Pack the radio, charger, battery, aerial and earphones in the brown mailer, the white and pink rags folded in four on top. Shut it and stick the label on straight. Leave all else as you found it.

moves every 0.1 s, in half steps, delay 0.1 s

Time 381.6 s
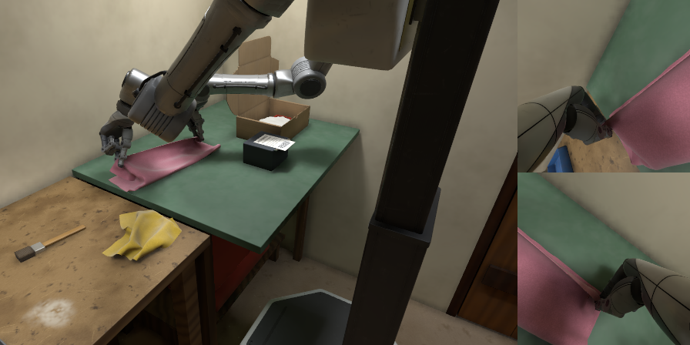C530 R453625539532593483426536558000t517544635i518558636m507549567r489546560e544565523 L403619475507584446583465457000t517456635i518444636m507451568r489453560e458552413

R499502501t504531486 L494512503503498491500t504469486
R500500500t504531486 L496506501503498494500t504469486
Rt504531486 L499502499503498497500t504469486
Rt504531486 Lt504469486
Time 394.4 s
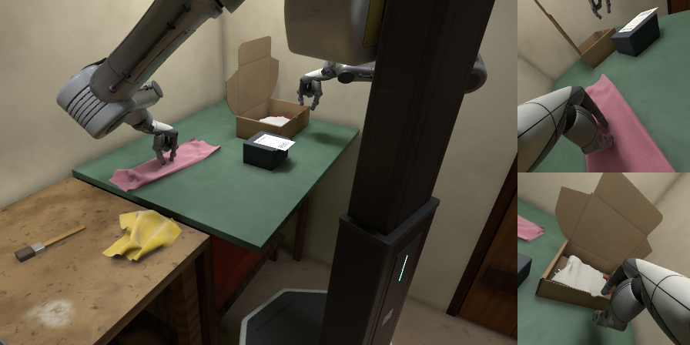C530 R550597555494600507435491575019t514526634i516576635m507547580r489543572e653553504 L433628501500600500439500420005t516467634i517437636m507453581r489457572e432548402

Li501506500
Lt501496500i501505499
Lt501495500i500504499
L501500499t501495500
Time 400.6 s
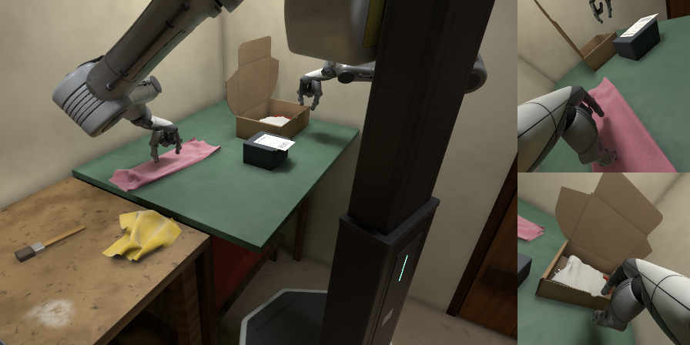C530 R550597555494600507435491575019t514526634i516576635m507547580r489543572e653553504 L433625501500600500439501421042t512489634i516409635m507453580r489457571e431547402

L501508499
hold
L501500499
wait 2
L500500497
L500502497
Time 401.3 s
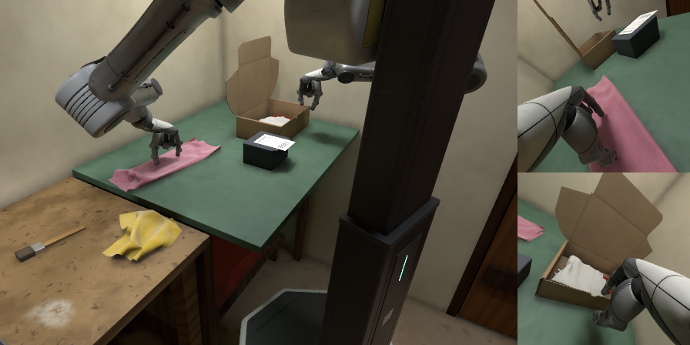C530 R550597555494600507435491575019t514526634i516576635m507547580r489543572e653553504 L433626501500600500439500421042t512489634i516409635m507453580r489457571e431547402

L501504499
L501504499
L501504499
L501502499
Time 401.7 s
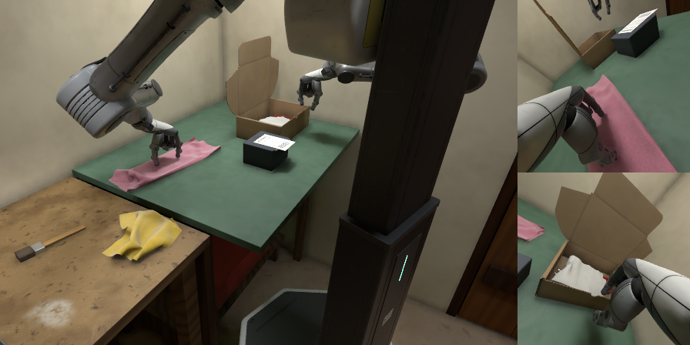C530 R550597555494600507435491575019t514526634i516576635m507547580r489543572e653553504 L433627501500600500439500421042t512489634i516409635m507453580r489457571e432548403

L501502499
hold
L501500499
hold
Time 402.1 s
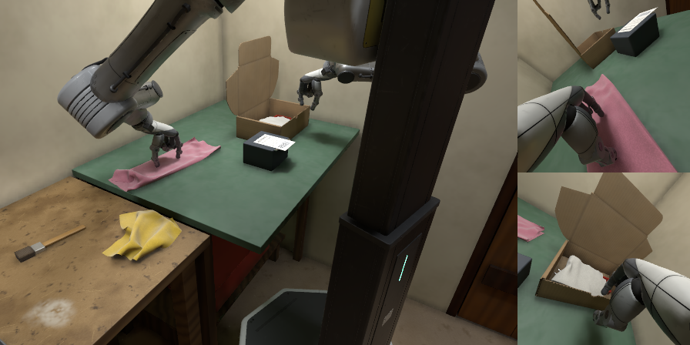C530 R550597555494600507435491575019t514526634i516576635m507547580r489543572e653553504 L433628501500600500439500421042t512489634i516409635m507453580r489457571e432548403

hold
Li500502500
Lt501497500i500505500
Lt501493500i500509500
Lt502490500i500511500
Lt502491500i500511500
Lt501493500i500505500
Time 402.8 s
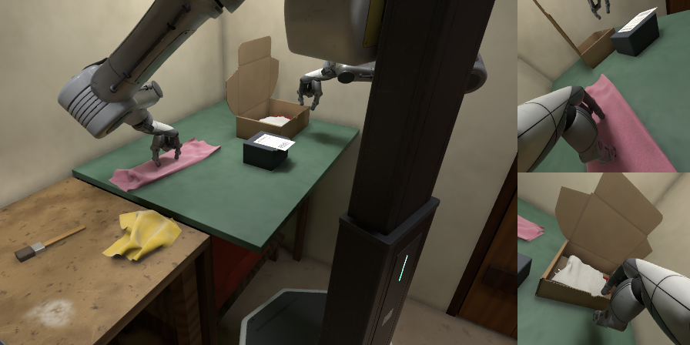C530 R550597555494600507435491575019t514526634i516576635m507547580r489543572e653553504 L433628501500600500439500421029t513482634i516419635m507453580r489457571e432548403

Lt501493500i500505500
Lt499500500i500505499
Lt500491498i501515497m500500498r500499498
Lt500501500i500501500m500499500r500499500
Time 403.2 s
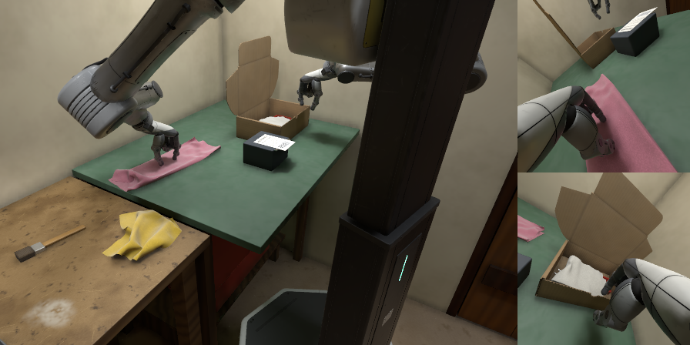C530 R550597555494600507435491575019t514526634i516576635m507547580r489543572e653553504 L433628501500600500439500421020t514476634i516426635m507453580r489457571e432548403

L501500499t500499500i500499501
L501502499t500501501i499493502m500500502r500500501
L500504497
L500504497
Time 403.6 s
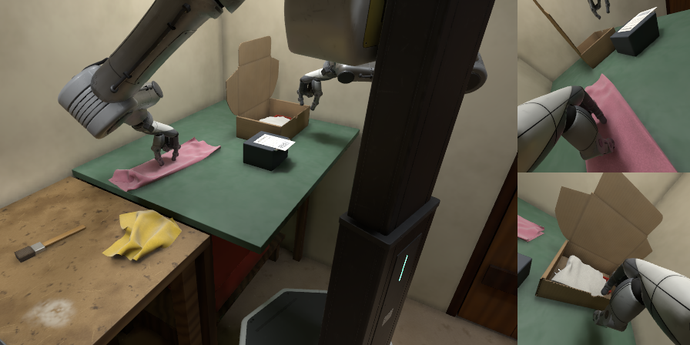C530 R550597555494600507435491575019t514526634i516576635m507547580r489543572e653553504 L433629501500600500439500421018t515474634i517427636m507453580r489456571e432548403

Li500498500
L501504499
Li500497500
hold
L500504497i499496500
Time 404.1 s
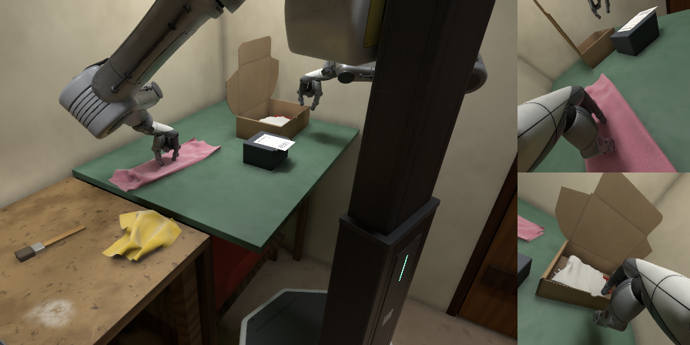C530 R550597555494600507435491575019t514526634i516576635m507547580r489543572e653553504 L433629501500600500439500421018t515473634i516426635m507453581r489456571e432548403

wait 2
Lt500499500
Lt500495499i500503500m500500498r500500499
Lt501490498i501508499m500500496r500500497
Lt501489498i501509499
Lt500493499m500500496r500500497
Lt499498500i500502500m500500497r500500497
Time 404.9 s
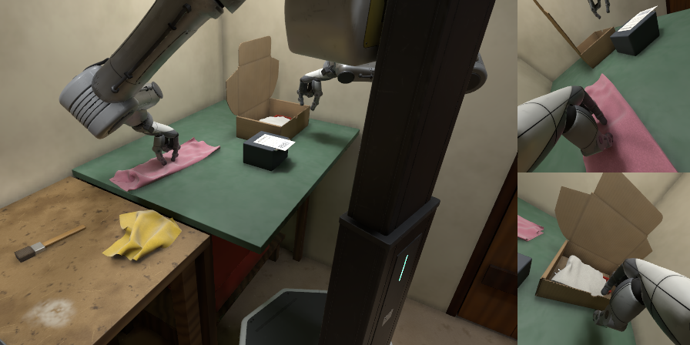C530 R550597555494600506435491575019t514526634i516576635m507547580r489543572e653553504 L433629501500600500439500421005t516464632i517432634m507453577r489456569e432548404

Lt499501501m500500497r500500497
Lt499502501i499499501m500500497r500500497
Lt499502501i499498501m500499498r500499498
L500502497m499500500r500499500
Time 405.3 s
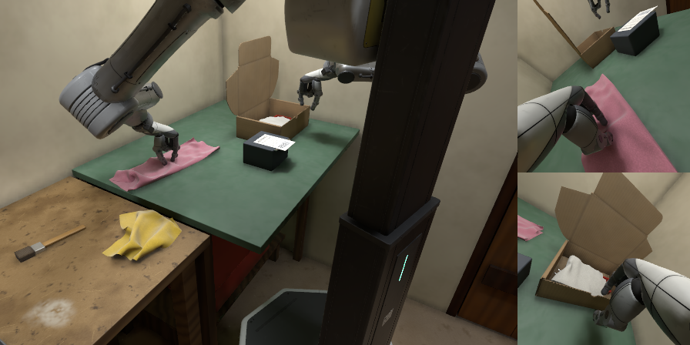C530 R550597555494600507435491575019t514526634i516576635m507547580r489543572e653553504 L433629501500600500439500421006t516465633i517433635m507453572r489456565e432548403

Li500499500m499500502r500500502
Lt500493498i501507498m500500503
L500504497t501483495i502516495m500500501r499500500
Lt502475490i504524490m500499497r500499497
Lt502479492i504519492m500500497
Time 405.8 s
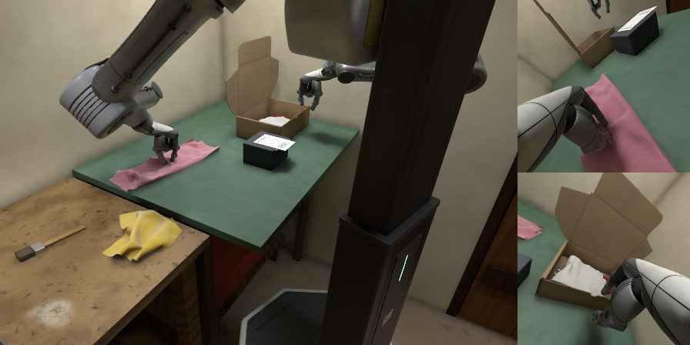C530 R550597555494600506435491575019t514526634i516576635m507547580r489543572e653553504 L433629501500600500439500421000t517460632i517438633m507453575r489456566e432548404

L501502499t501482493i503517493m500500497r500499497
Lt501482493m500500497r500499497
Lt501482492i502518492m500500497
L501504499t502480492i504518492m500499497r500499498
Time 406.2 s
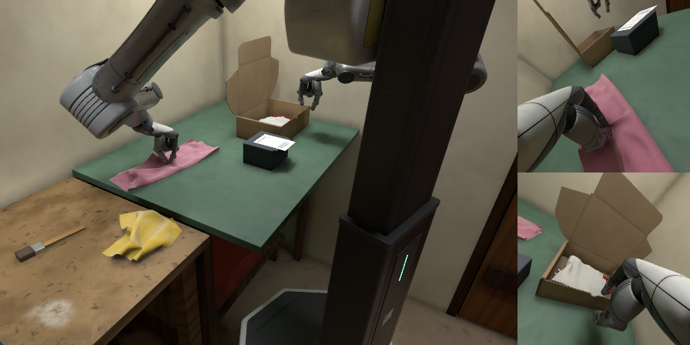C530 R550597554494600507435491575019t514526634i516576635m507547580r489543572e653553504 L433629501500600500439500421000t518456632i518442633m507452570r489454562e432548404

Lt502480492
Lt501480492i501519492
Lt502480491
L500504497t502479491
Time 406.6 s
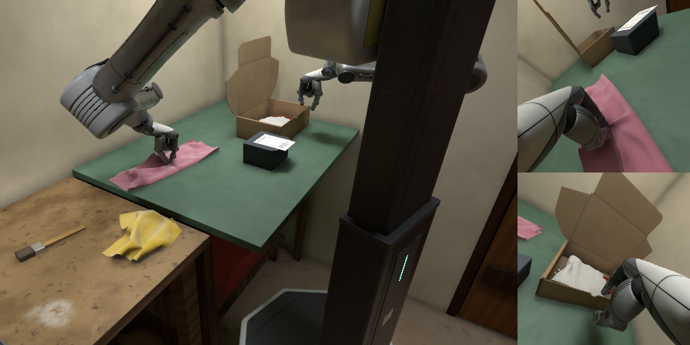C530 R550597555494600507435491575019t514526634i516576635m507547580r489543572e653553504 L433629501500600500439500421000t518455632i518442633m507452568r489453560e432548404

Lt502479491i501520490
L501504496t502479491
Lt502479491
Lt502479490i503520490
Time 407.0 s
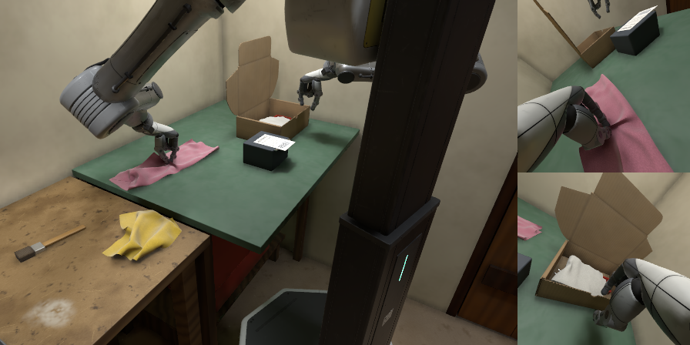C530 R550597555494600507435491575019t514526634i516576635m507547580r489543572e653553504 L433629501500600500439500421000t518455632i519443633m507452568r489453560e432548404

Lt502478490
Lt502478490
Lt502478490
Lt502478490
Lt502478490
Lt502478490
Lt502478490
Lt502478490
L501498499t502478490
L500498497t502478490
L500496497t502478490
L500488497t502478490
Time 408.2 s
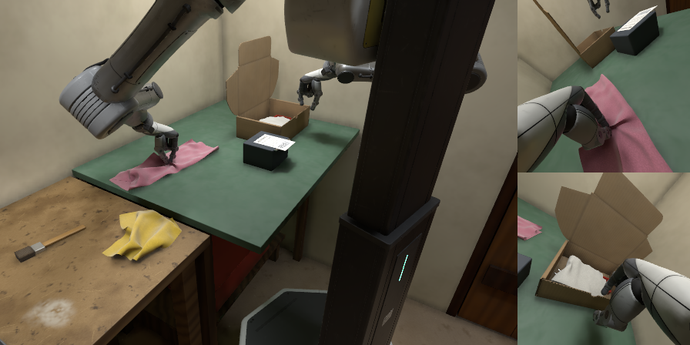C530 R550597555494600506435491575019t514526634i516576635m507547580r489543572e653553504 L433629501500600500439500421000t518455632i518443633m507452568r489453560e432548403

L500482497t502478490
L500476497t502478490
L501472499t502478490
L501470499t502478490
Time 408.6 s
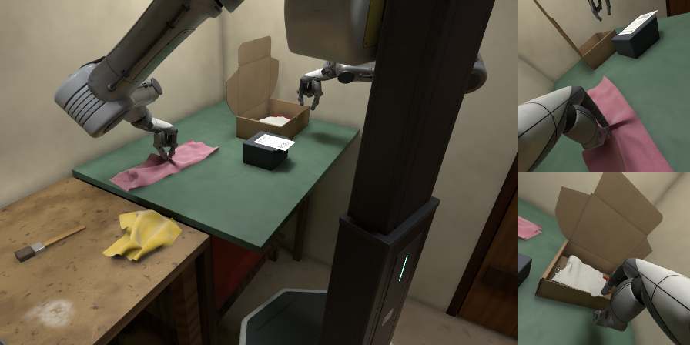C530 R550597555494600507435491575019t514526634i516576635m507547580r489543572e653553504 L433624501500600500439500421000t518455632i518443633m507452568r489453560e431547402

L501470499t502478490
L500472497500498500500t502478490
L501474499t502478490
L501480499t502478490
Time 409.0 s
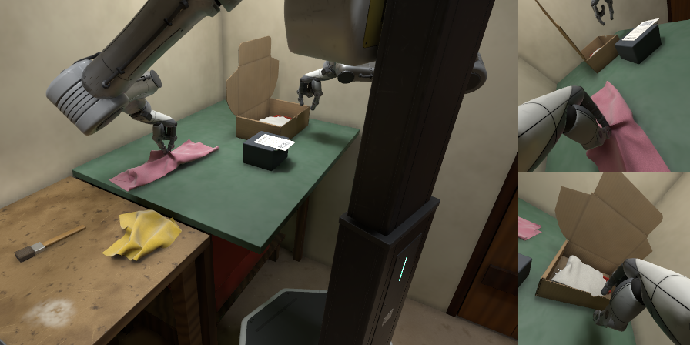C530 R550597555494600506435491575019t514526634i516576635m507547580r489543572e653553504 L433619501500600500439500420000t518455632i518443633m507452568r489453560e429545400

L500486497t502478490
L500492497t502478490
Lt502478490
Lt502478490
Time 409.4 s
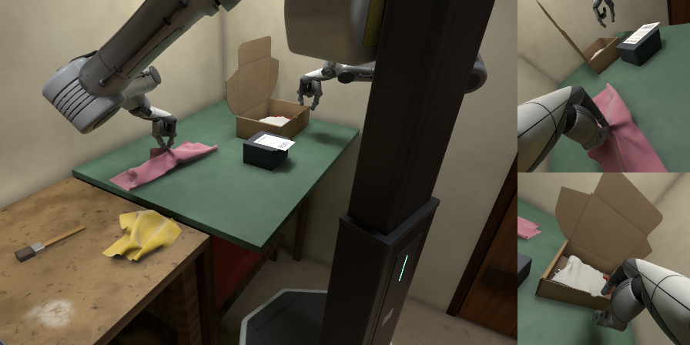C530 R550597555494600507435491575019t514526634i516576635m507547580r489543572e653553504 L433617501500600500439500420000t518455632i518443633m507452568r489453560e429544399

Lt502478490
Lt502478490
Lt502478490
Lt502478490
Lt502478490
Lt502478490
Lt502478490
Lt502478490
Lt502478490
Lt502478490
L501502499t502478490
L503508500t502478490
L503514500t502478490
L500520500t502478490
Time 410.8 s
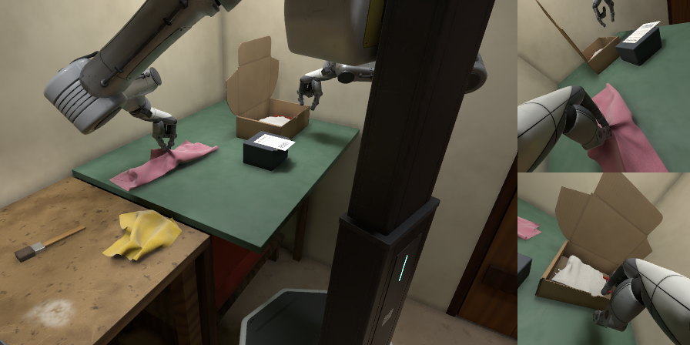C530 R550597555494600507435491575019t514526634i516576635m507547580r489543572e653553504 L433619501500600500439500420000t518455632i518443633m507452568r489453560e429545400

L501526499t502478490
L503528500t502478490
L501526499503502500500t502478490
L501522499t502478490
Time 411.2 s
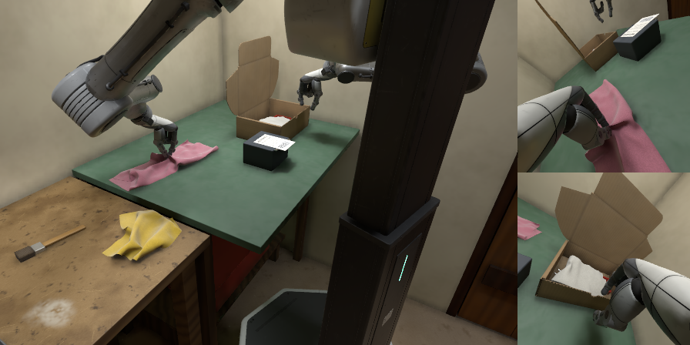C530 R550597555494600507435491575019t514526634i516576635m507547580r489543572e653553504 L433624501500600500439500421000t518455632i518443633m507452568r489453560e431546401

L501516499500500500500t502478490
L501510499t502478490
L501504499t502478490
Lt502478490
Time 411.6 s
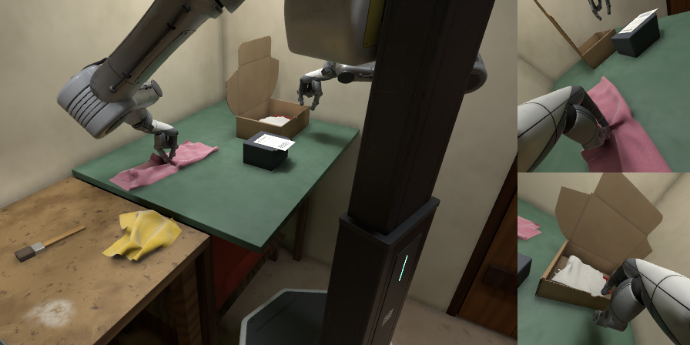C530 R550597555494600507435491575019t514526634i516576635m507547580r489543572e653553504 L433628501500600500439500421000t518455632i518443633m507452568r489453560e432548403

Lt502478490
Lt502478490
Lt502479491i504519491
Lt500491496i502507497m500500502r500501502
Lt496517502i499483503m500500505r500501506
Lt494534502i498468503m500503509r500503509
Lt494538501i498464502m500501509
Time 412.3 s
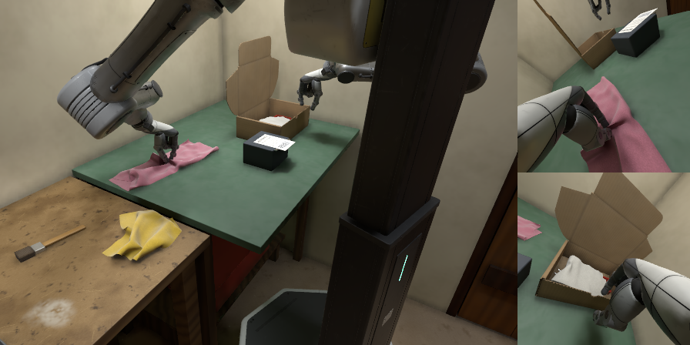C530 R550597555494600507435491575019t514526634i516576635m507547580r489543572e653553504 L433628501500600500439500421011t515468634i517429636m507453573r489455566e432548403

Lt496524500i499476500r500501505
Li500491499m500499504r500500503
hold
hold
hold
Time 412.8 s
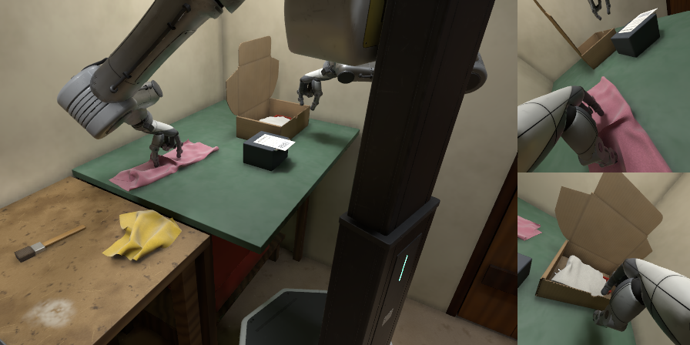C530 R550597555494600507435491575019t514526634i516576635m507547580r489543572e653553504 L433628501500600500439500421047t512492634i516406635m507453580r489456571e432548403

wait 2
L501504499
L500508497
hold
Li500501500
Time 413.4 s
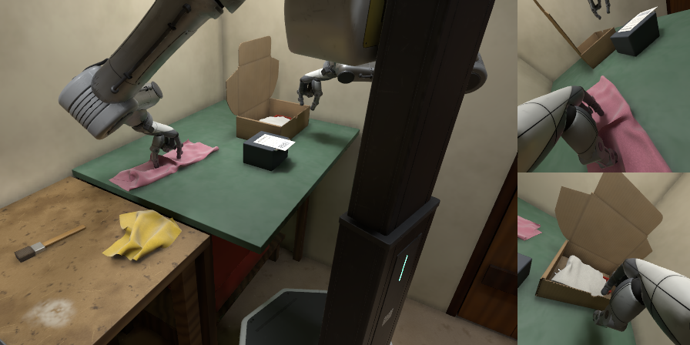C530 R550597555494600507435491575019t514526634i516576635m507547580r489543572e653553504 L433629501500600500439500421047t512492634i516406635m507453580r489456572e432548403

Lt500495500i500507500m500500499r500500499
Lt500490500i500512500m500500496r500500497
Lt500488499i500513499
Lt500491499m500500496r500500497
Lt500495499i500505499m500500497r500500497
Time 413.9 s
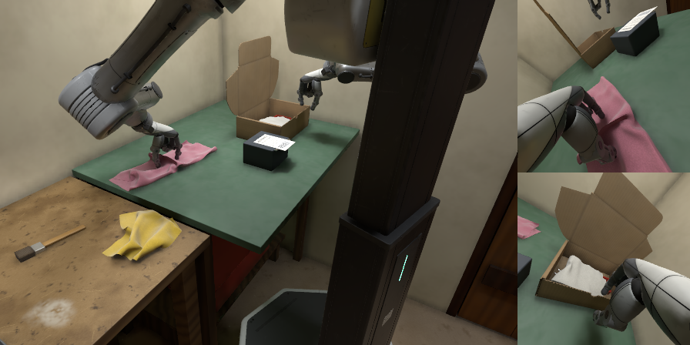C530 R550597555494600507435491575019t514526634i516576635m507547580r489543572e653553504 L433629501500600500439500421031t513483634i516418635m507453577r489456569e432548403

L500500500i500502500m500500497r500500497
Lm500500497r500500497
Lm500500499r500499498
Lm500500501r500499500
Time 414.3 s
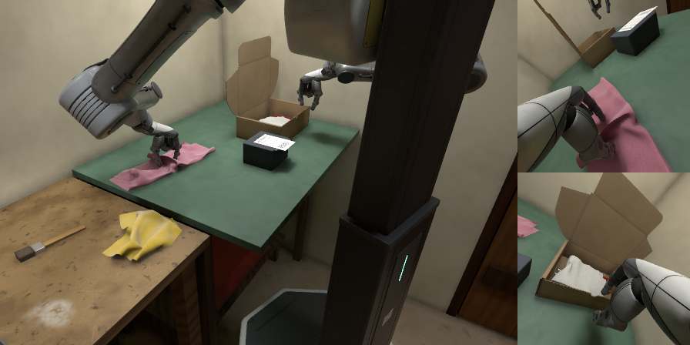C530 R550597555494600507435491575019t514526634i516576635m507547580r489543572e653553504 L433629501500600500439500421027t514480633i516421635m507453573r489456565e432548403

Lm500500503r500500502
L500500497t500500501m500500503r500501503
L500502497m500500503r500501503
Li500500501
